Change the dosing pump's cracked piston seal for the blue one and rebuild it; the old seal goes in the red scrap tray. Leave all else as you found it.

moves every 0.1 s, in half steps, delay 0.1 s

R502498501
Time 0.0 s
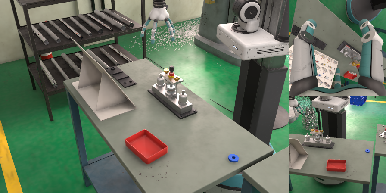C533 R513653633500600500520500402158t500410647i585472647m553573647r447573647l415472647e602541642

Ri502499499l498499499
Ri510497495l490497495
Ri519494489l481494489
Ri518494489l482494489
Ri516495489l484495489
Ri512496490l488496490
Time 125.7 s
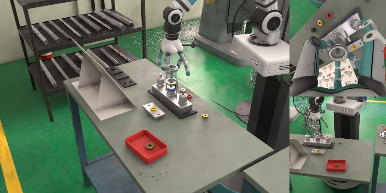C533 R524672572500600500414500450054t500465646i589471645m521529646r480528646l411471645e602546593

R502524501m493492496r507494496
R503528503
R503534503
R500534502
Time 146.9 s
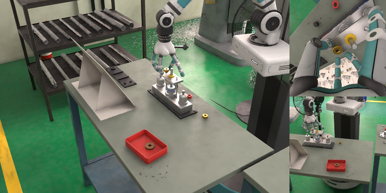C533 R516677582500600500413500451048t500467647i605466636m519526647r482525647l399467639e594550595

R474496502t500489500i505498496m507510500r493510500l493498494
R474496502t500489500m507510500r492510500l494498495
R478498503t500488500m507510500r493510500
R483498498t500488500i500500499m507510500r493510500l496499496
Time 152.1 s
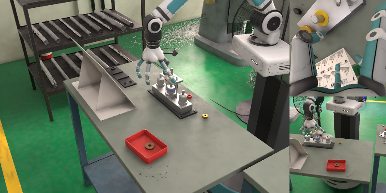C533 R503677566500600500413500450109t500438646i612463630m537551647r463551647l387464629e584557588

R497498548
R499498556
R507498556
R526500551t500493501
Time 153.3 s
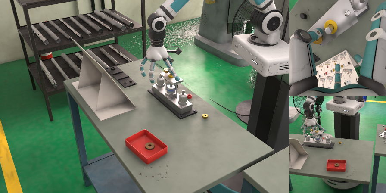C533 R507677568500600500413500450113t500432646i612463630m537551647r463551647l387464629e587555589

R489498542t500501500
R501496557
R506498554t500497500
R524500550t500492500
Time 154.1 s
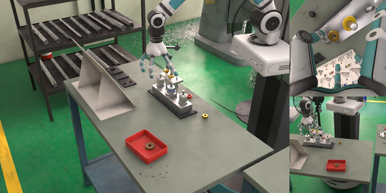C533 R508677579500600500413500450111t500435647i612463630m537551647r463551647l387464629e588553594

R496500449
R479498454t500508501
R463498465t500510500
R470500503t500509500
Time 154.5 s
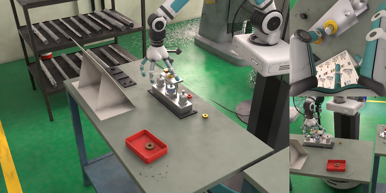C533 R507677568500600500413500450113t500432647i612463630m537551647r463551647l387464629e587555589

R489500542t500501500
R501496557
R506496554t500497500
R524500550t500492500
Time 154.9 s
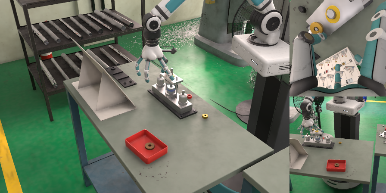C533 R502677573500600500413500450105t500444647i612463630m537551647r463551647l387464629e584556591

R540500538t500489500
R533498501t500491500
R516498463t500498500
R504500448t500501500
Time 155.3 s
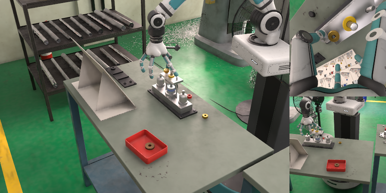C533 R508677579500600500413500450111t500435647i612463630m537551647r463551647l387464629e588553594

R496500449t500503500
R479498454t500508500
R463498465t500510501
R470498505t500508500
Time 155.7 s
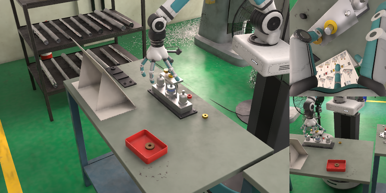C533 R507677568500600500413500450113t500432646i612463630m537551647r463551647l387464629e587555589

R489498542t500501500
R501496557
R506498554t500497500
R524500550t500492500
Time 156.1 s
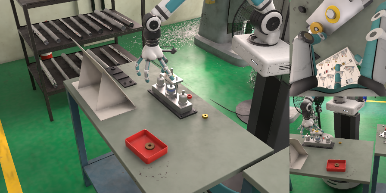C533 R502677573500600500413500450105t500444646i612463630m537551647r463551647l387464629e584556591

R540500538t500489500
R533498501t500491500
R516498463t500498500
R504500448t500501500
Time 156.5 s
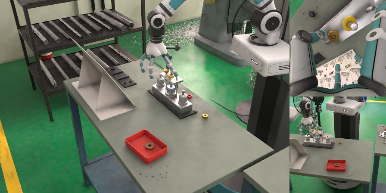C533 R508677579500600500413500450111t500435646i612463630m537551647r463551647l387464629e588553594

R496500449t500503500
R479498454t500508501
R463498465t500511501
R470498505
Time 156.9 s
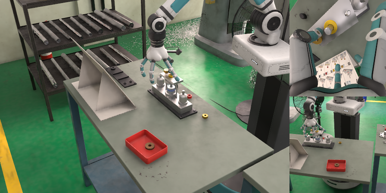C533 R507678568500600500413500450113t500432646i612463630m537551647r463551647l387464629e586555589

R489498542t500501500
R501496557t500498500
R506498554
R524500550t500492500
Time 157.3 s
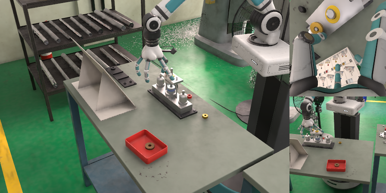C533 R502677573500600500413500450105t500444647i612463630m537551647r463551647l387464629e584556591

R540500538t500489500
R535498500t500491500
R519496467t500499500
R519492469
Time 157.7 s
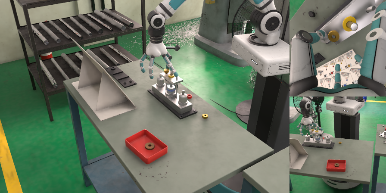C533 R508677579500600500413500450111t500435647i612463630m537551647r463551647l387464629e588553594

R528484489t500503500
R523486501
hold
hold
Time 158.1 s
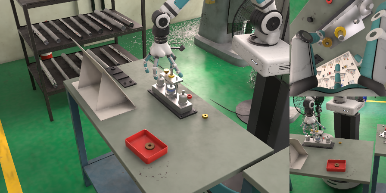C533 R512675575500600500413500450110t500437647i612463630m537551647r463551647l387464629e592551592

hold
R503470503i501500499m499499500r501499500
R504442501t500504500m497496500r503496500
R520436489t500507500m495494500r505493500
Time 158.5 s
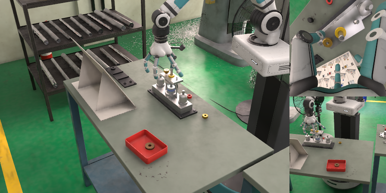C533 R512673575500600500413500450110t500437647i612463630m537551647r463551647l387464629e593550593

R537448473t500510500m493492500r506491500
R557474454t500511500m493491500r507490500
R574500440t500511500m493490500r507490500
R582522436t500511500m493490500r507490500
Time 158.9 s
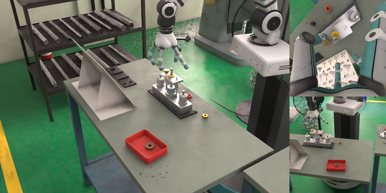C533 R519663569500600500413500450090t500447647i611464631m531543647r469542647l387464629e603545592

R580534438t500508500m496494500r504495500
R579542441t500504499i501500499m498497499r502497499l501500501
R575548441t500501500i502499498m499499500r501499500l500500501
R571556444t500504500m498497500r502497500
